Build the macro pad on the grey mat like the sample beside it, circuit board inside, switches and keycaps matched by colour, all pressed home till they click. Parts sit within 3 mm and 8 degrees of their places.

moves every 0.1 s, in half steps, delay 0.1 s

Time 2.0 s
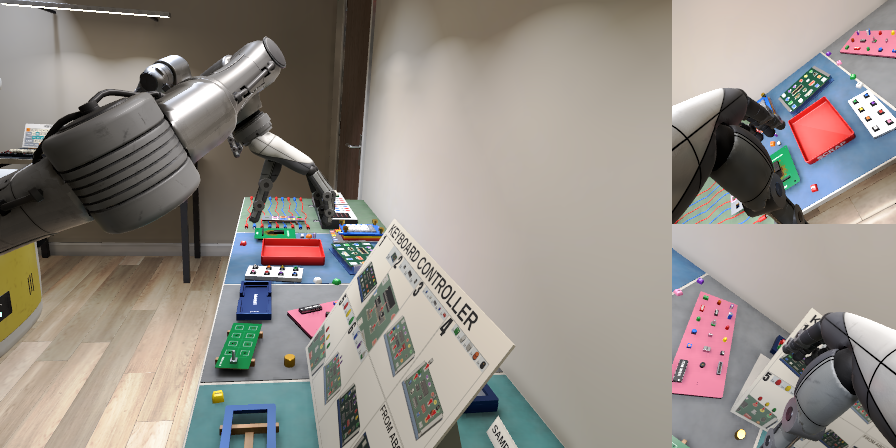C516 R482550443500600500599500514104t509490633i525612635m507613635r489613631e453515353 L415542567500600500401500486103t509510633i525388635m506387635r489387631e331556575

R499498496 L497498497
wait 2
R497500499 L499498498
Re503498503 Le498498501
Re504494501 Le498496501
hold
Re504494501 Le496498499
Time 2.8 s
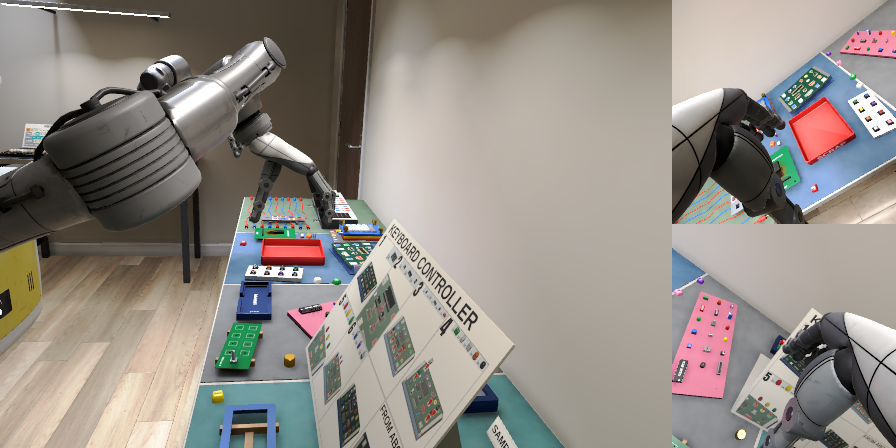C516 R482550443500600500599500514104t509490633i525612635m507613635r489613631e453514353 L415542567500600500401500486103t509510633i525388635m506387635r489387631e331556575

Re504492501 Le496496499
Re506488500 Le494494500
Re506490500 L497500497e494496500
Re506488500 Le494494500
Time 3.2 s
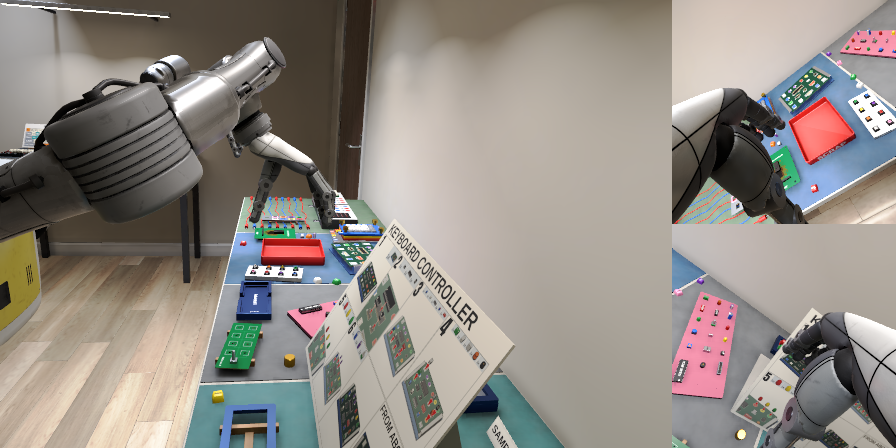C516 R482551443500600500599500514104t509490633i525612635m507613635r489613631e454513353 L415542567500600500401500486103t509510633i525388635m506387635r489387631e330555575

Re506488500 Le494496500
Re506486500 Le493494498
Re508484499 Le493492498
Re508484499 Le490492497
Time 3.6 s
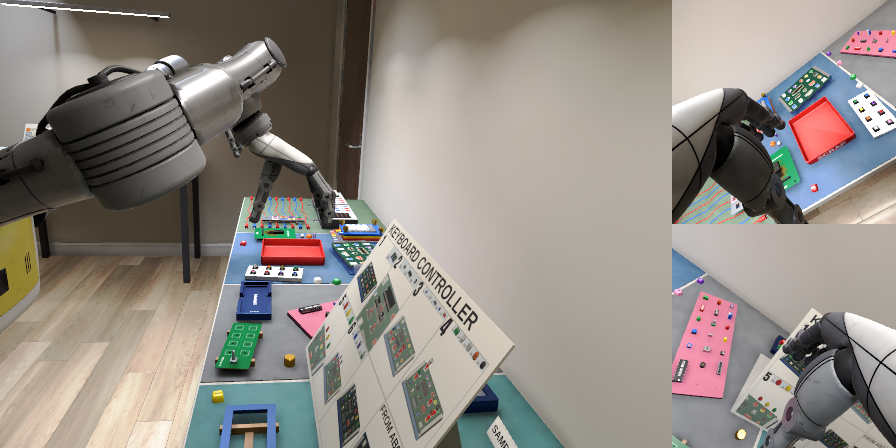C516 R482551443500600500599500514104t509490633i525612635m507613635r489613631e455509352 L415543567500600500401500486103t509510633i525388635m506387635r489387631e329554575

Re508484499 Le490490497
R499500496e507484502 Le490492497
Re507482502 Le490490495
Re507482502 Le490490495
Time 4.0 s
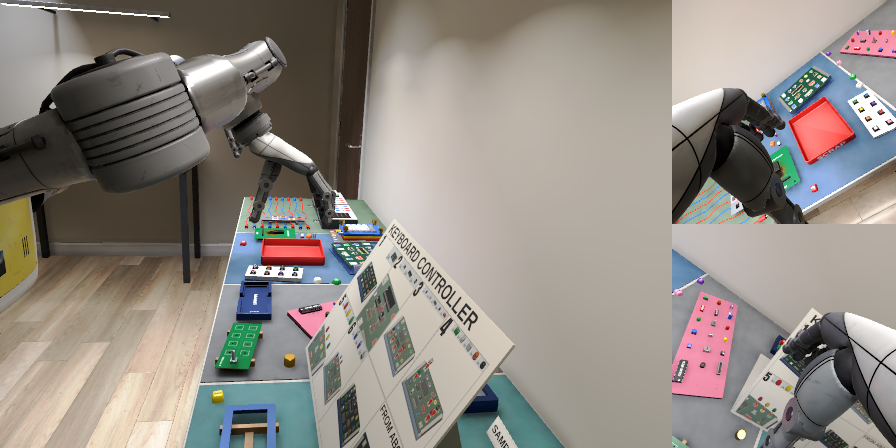C516 R482551443500600500599500514104t509490633i525612635m507613635r489613631e456505352 L415543567500600500401500486103t509510633i525388635m506387635r489387631e327552574

Re507482502 Le490488495
Re507482502 Le489490493
Re508482504 Le489488493
Re508482504 Le489488491
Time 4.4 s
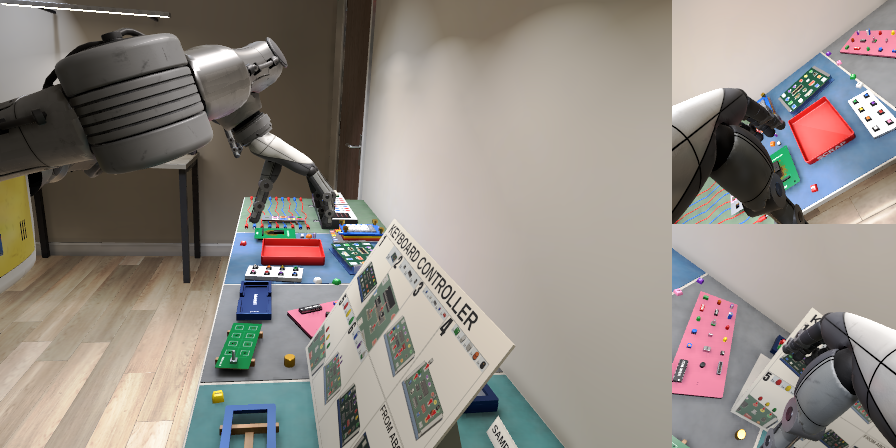C516 R482551443500600500599500514104t509490633i525612635m507613635r489613631e457502352 L415543567500600500401500486103t509510633i525388635m506387635r489387631e325550573

Re508480504 Le489486491
Re508480504 Le488486489
Re508480504 Le488484489
Re506480504 Le488482489
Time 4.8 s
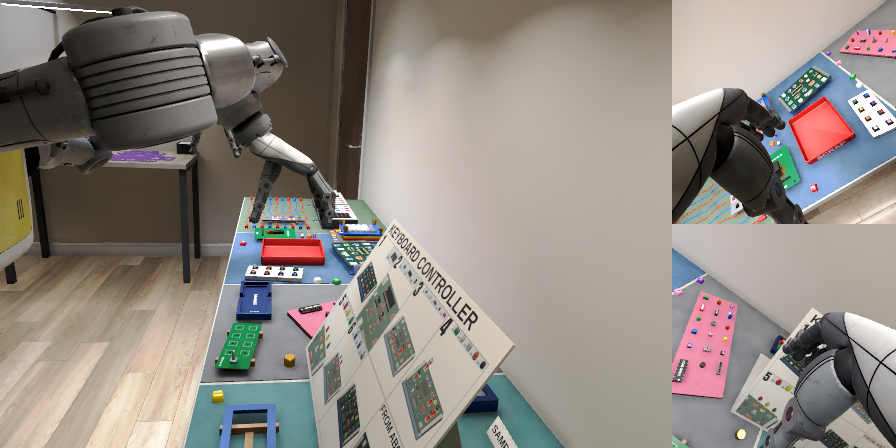C516 R482551443500600500599500514104t509490633i525612635m507613635r489613631e459497352 L415543567500600500401500486103t509510633i525388635m506387635r489387631e322547571

Re506480504 Le488484489
Re506482504 Le488484489
Re506482504 Le490484489
Re506482504 Le490482489
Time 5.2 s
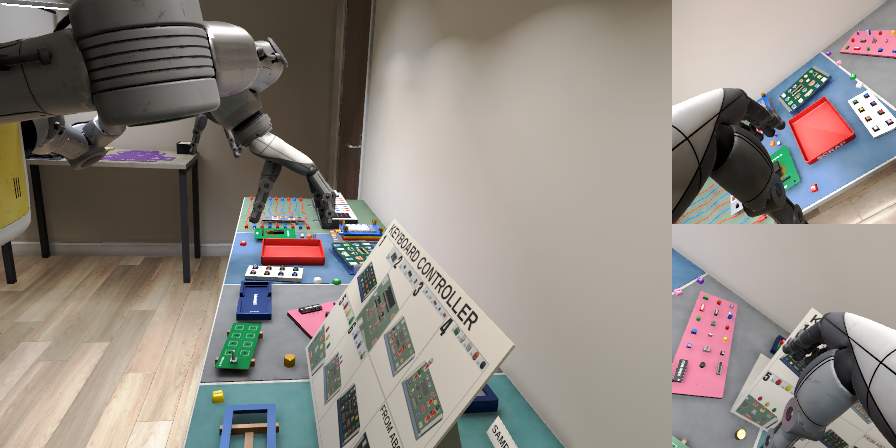C516 R482551443500600500599500514104t509490633i525612635m507613635r489613631e460493352 L415543567500600500401500486103t509510633i525388635m506387635r489387631e320544569

Re506482504 Le489482487
Re504482505 Le489480487
Re504482505 Le489482487
Re504484505 Le491482486
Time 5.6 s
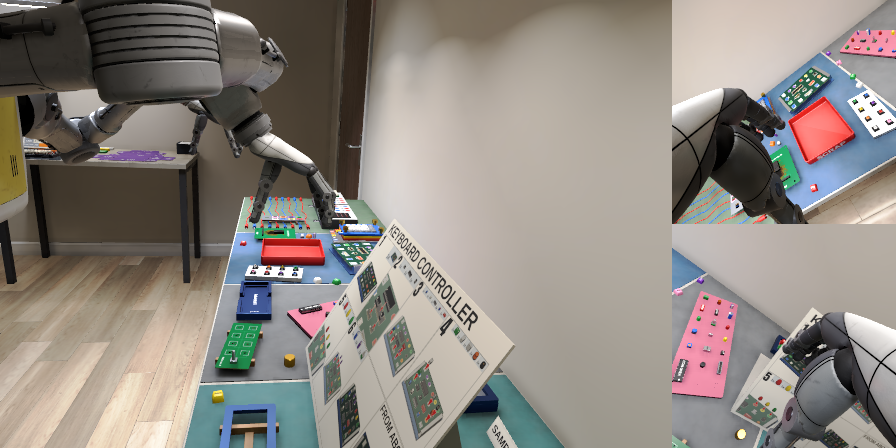C516 R482551443500600500599500514104t509490633i525612635m507613635r489613631e461489352 L415543567500600500401500486103t509510633i525388635m506387635r489387631e317541566

Re504482505 Le491482486
Re504482505 Le491480486
Re502484506 Le491480486
Re502484506 Le493480485
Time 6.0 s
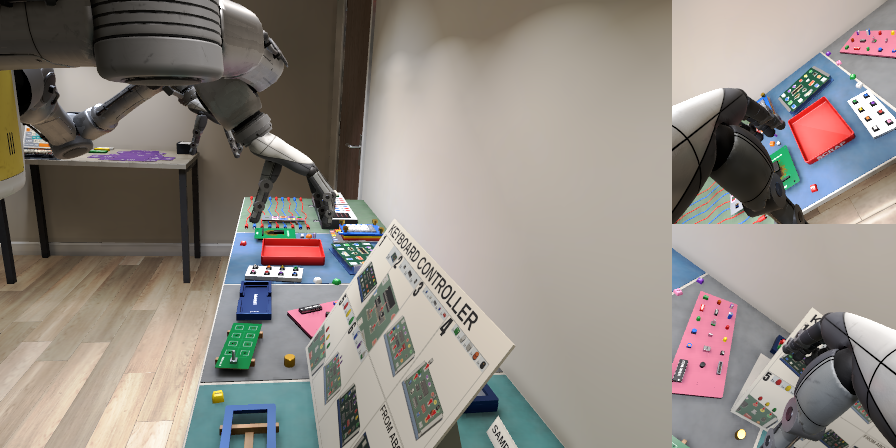C516 R482551443500600500599500514104t509490633i525612635m507613635r489613631e462485353 L415543567500600500401500486103t509510633i525388635m506387635r489387631e314537563

Re502484506 Le493480485
Re502484506 Le493478485
Re502484506 Le493478485
R497498499e500484506 Le495478485
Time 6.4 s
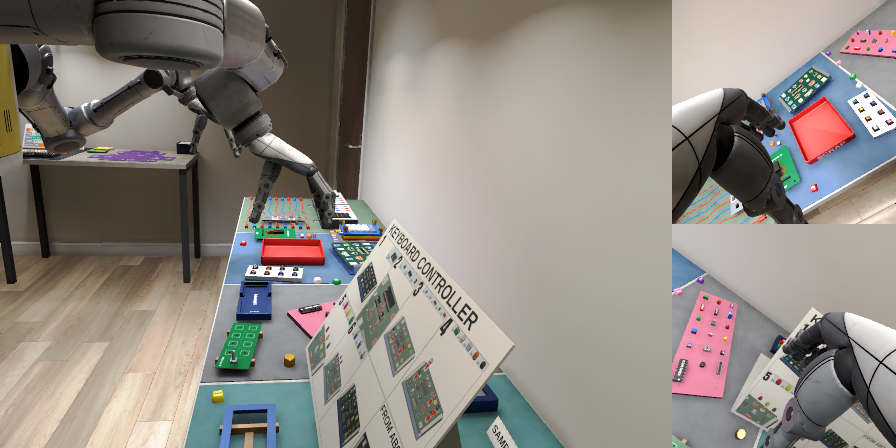C516 R482551443500600500599500514104t509490633i525612635m507613635r489613631e462481354 L415543567500600500401500486103t509510633i525388635m506387635r489387631e312533560

Re500484506 Le495480485
Re500484506 Le495480485
Re499488504 Le497482486
Re499490504 Le499484490
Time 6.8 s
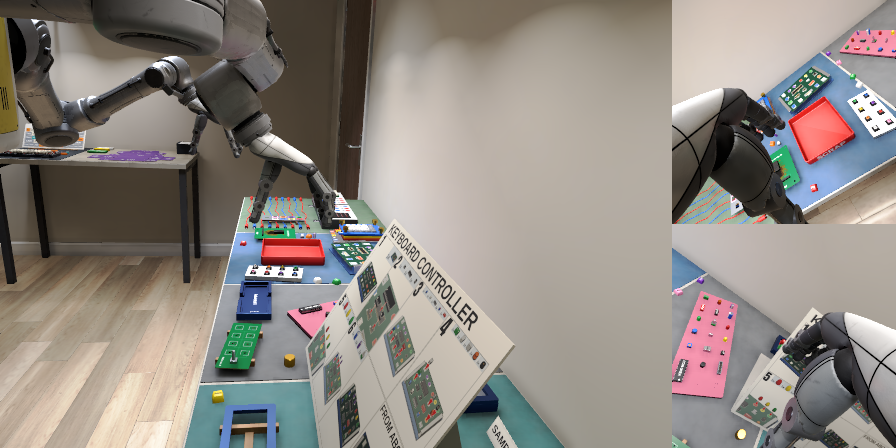C516 R482551443500600500599500514104t509490633i525612635m507613635r489613631e462477355 L415543567500600500401500486103t509510633i525388635m506387635r489387631e310528556

R497496497e499490504 Le499486492
Re499492504 Le499488492
Re499492504 Le500488494
Re499494504 Le500490494
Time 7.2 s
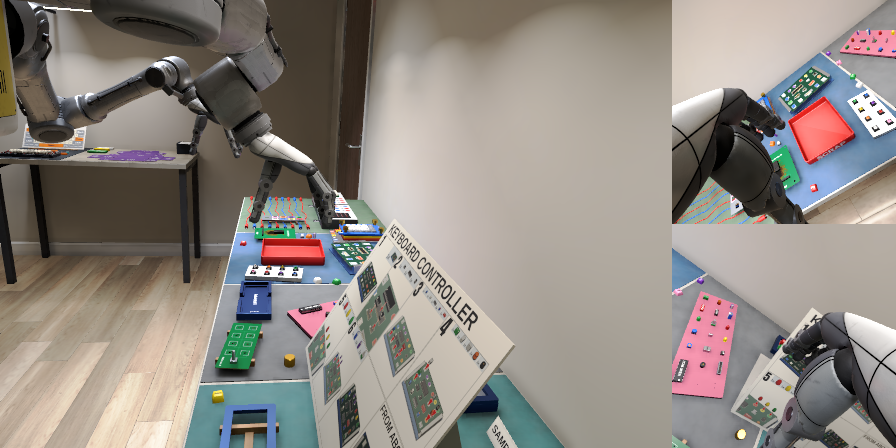C516 R482551443500600500599500514104t509490633i525612635m507613635r489613631e462475355 L415543567500600500401500486103t509510633i525388635m506387635r489387631e309525554

Re499494504 Le503490495
hold
Re499496504 L497496499e503494497
Le503494497
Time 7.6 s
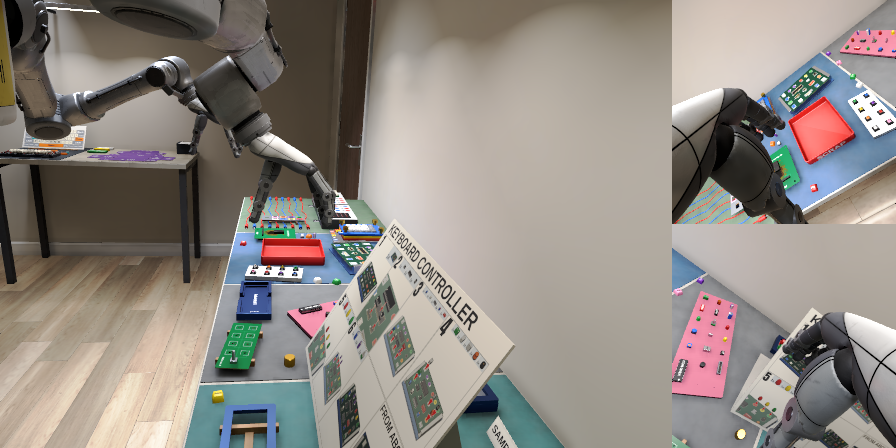C516 R482551443500600500599500514104t509490633i525612635m507613635r489613631e462474355 L415543567500600500401500486103t509510633i525388635m506387635r489387631e309523552

hold
hold
L499496496
hold
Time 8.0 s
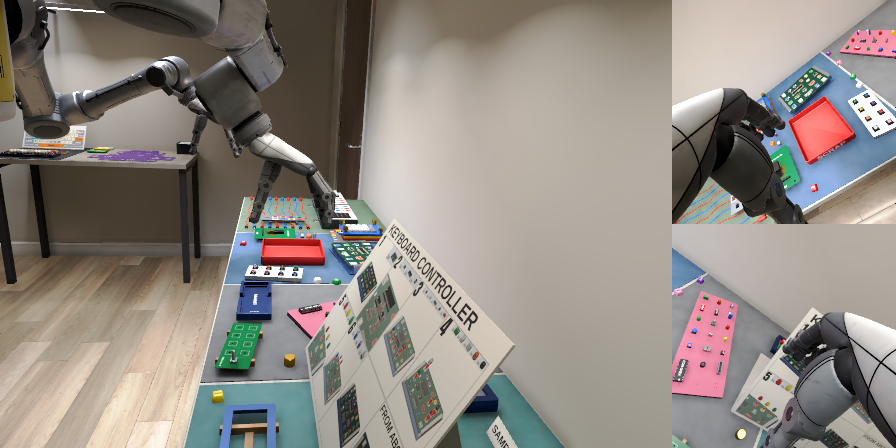C516 R482551443500600500599500514104t509490633i525612635m507613635r489613631e462473356 L415543567500600500401500486103t509510633i525388635m506387635r489387631e309523552

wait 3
Lr500507501
Lr499535497
Li501500500r500564471
Lr500557450
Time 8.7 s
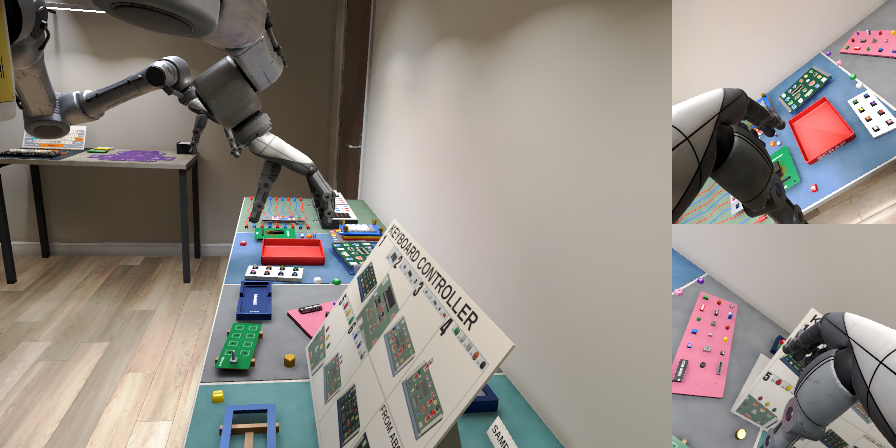C516 R482551443500600500599500514104t509490633i525612635m507613635r489613631e462473356 L415542567500600500401500486103t509510633i525388635m506387635r487414630e309523552

Lr503527448
hold
hold
Lr500500497
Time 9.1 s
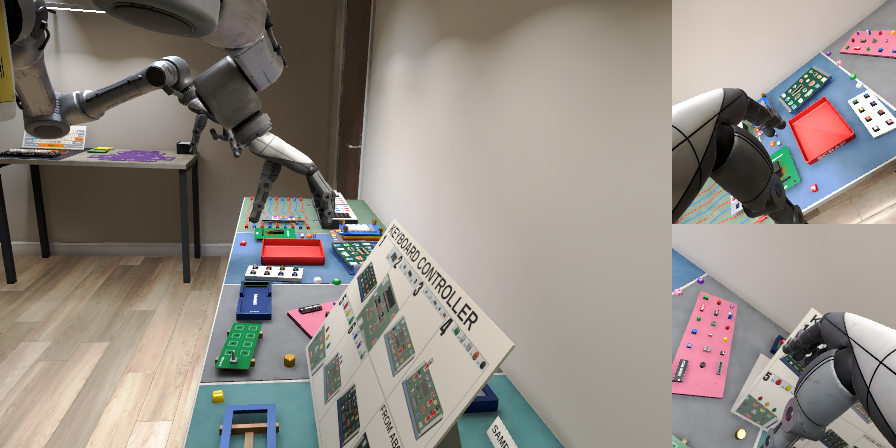C516 R482551443500600500599500514104t509490633i525612635m507613635r489613631e462473356 L415542567500600500401500486103t509510633i526388635m506387635r489456573e309523552

R502490489502496499500 L506502485t501495501i500504501m500503500
R512472466501486497500 L522512459t501492501i500507501m500507500
R521454444501476497500 L539522430501502497500t502490500i500509500m500509500
R528442427501470497500 L554528404t502490500i500510500m500510500
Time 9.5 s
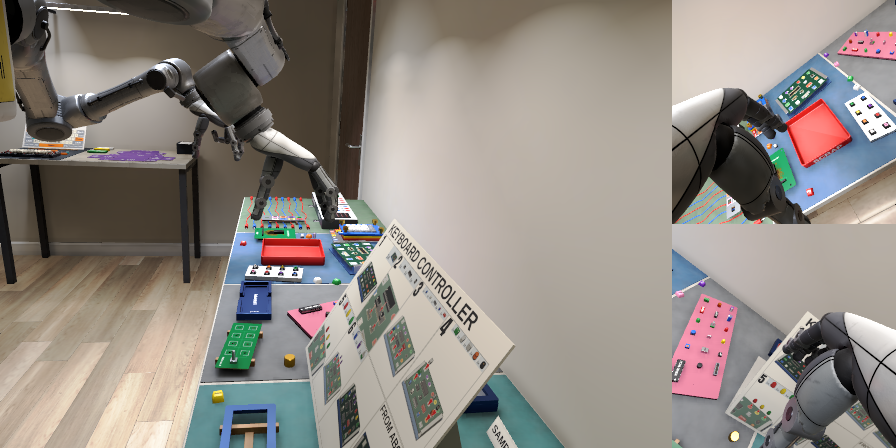C516 R484547439501600500598499520104t509490633i525612635m507613635r489613631e462471352 L418545563500600500401500486094t510503634i526394636m506393635r489457572e311524552

R531436418503466495500 L559534389501504497500t502490500i500510500m500510500
R532434415503464495500 L561536386t501495500i500509500m500511500
R529438425503468497500 L559538387499504498500t501495500i500503500m500505500e577560465
R523448437501474497500 L556538386i500503500m500504500e578562455
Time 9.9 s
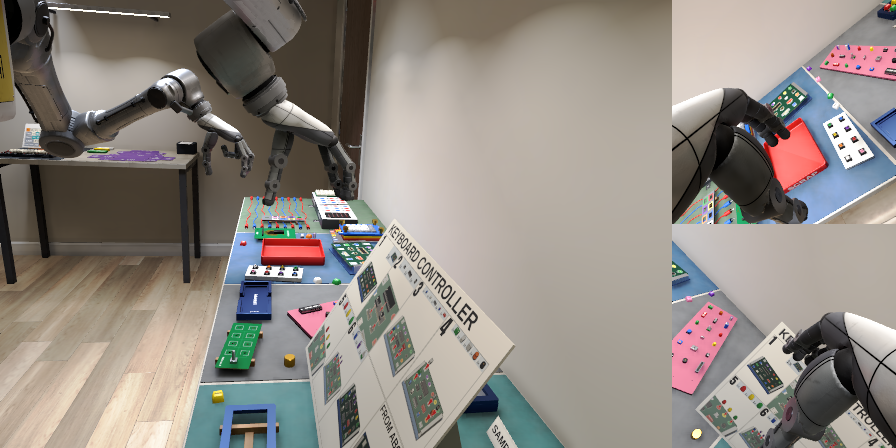C516 R491533421504600502589495545104t509490633i525612635m507613635r489613631e454458326 L432553538501600501401501489069t512493634i526407636m506407635r489457572e326537546

R517462456502482499500 L554538385499504498500t500491500i500503500m500504500r500500499e576560449
R507480478502490499500 L549538384t500501500i500499500m500501500r501500500
R502494493 L547538383499504498500t500499500i500499500m500501500
L544538381t500502500i500500499m500499500
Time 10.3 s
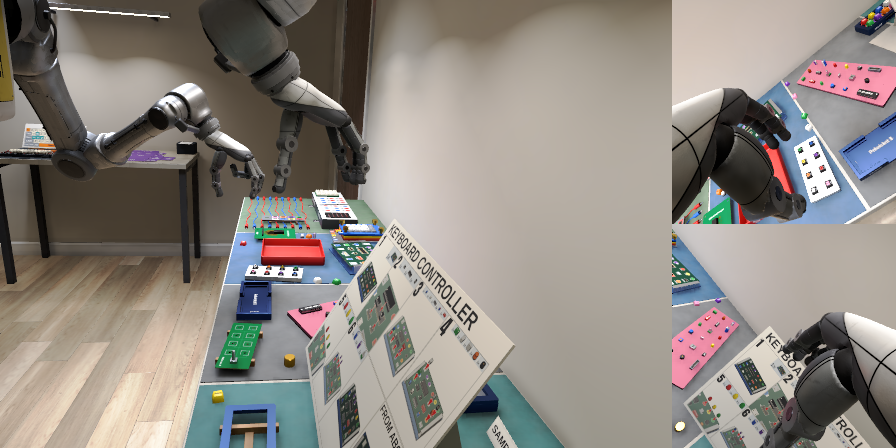C516 R494528416505600503585494553104t509490633i525612635m507613635r489613631e451455319 L442560517502600501400502490064t512489634i526407636m506409635r489457571e337546538

L539540379499504498500
L534540376t500501500i500501500r499500500
L530538376499504496500
R496498499 L528538377
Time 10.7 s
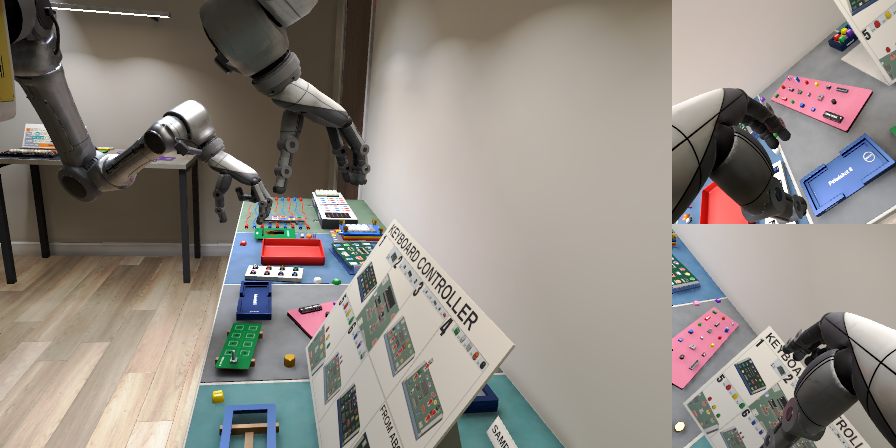C516 R494529416505600503585494553104t509490633i525612635m507613635r489613631e451455319 L451570489503600501400503493065t512490634i526408635m506408635r489457571e351557519

L524538378499504498500
L521538377
L517538376499504498500
L516536378e536510437
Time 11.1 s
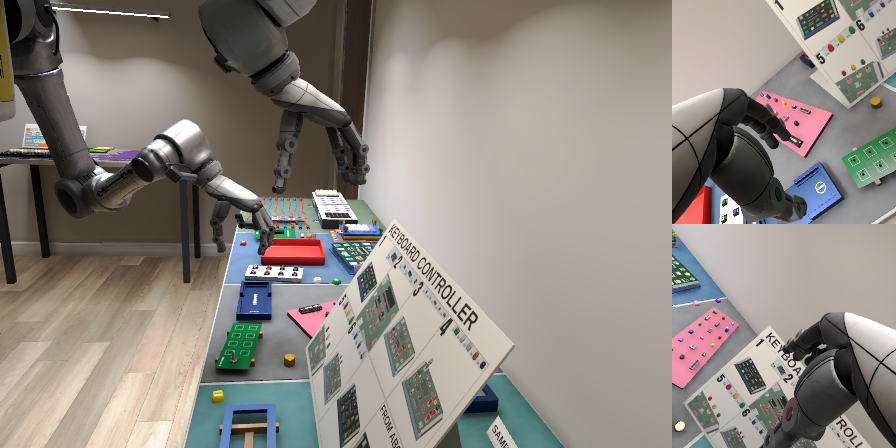C516 R494529416505600503585494553104t509490633i525612635m507613635r489613631e451455319 L455577466504600501400504495065t512490634i526408636m506408635r489457571e357561506

L512532392499502496500e542500469
L511524420e540496487
L505516452499502498500e530494496
L502506480
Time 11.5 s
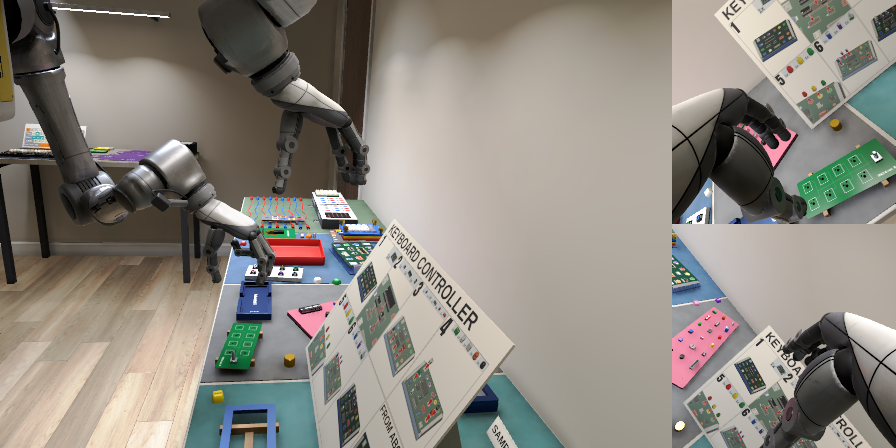C516 R494529415505600503585494553104t509490633i525612635m507613635r489613631e451455319 L458584445505600501400505496065t512490634i526408636m506408635r489457571e365562496

hold
hold
L496498501
hold
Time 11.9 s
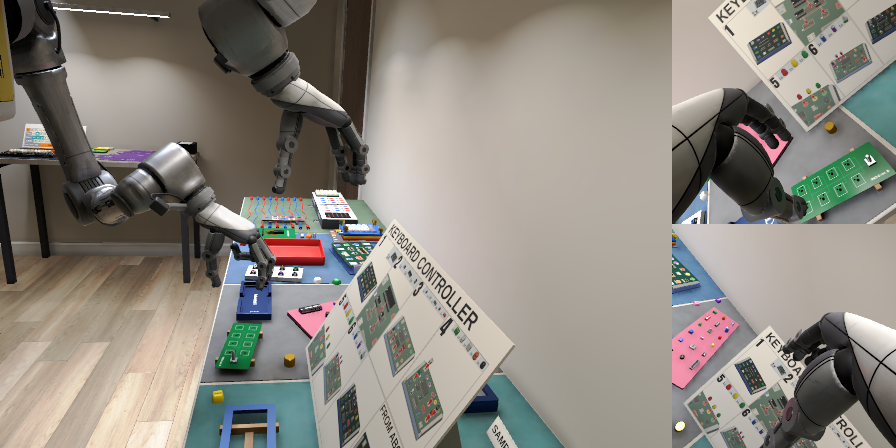C516 R494529416505600503585494553104t509490633i525612635m507613635r489613631e451455319 L458584444505600501400505496065t512490634i526408636m506408635r489457571e366562497

hold
R496498501 L497498503
R494496502
L496498501
hold
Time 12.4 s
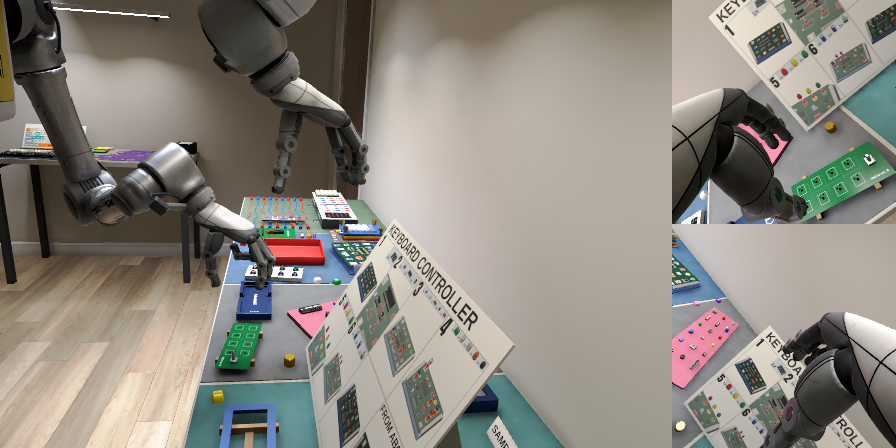C516 R493528416505600503585494553104t509490633i525612635m507613635r489613631e451455319 L458584445505600501400505496065t512490634i526408636m506408635r489457571e365562497

hold
L501526496499500503500
L502558489
L506586481499502504500e509498508
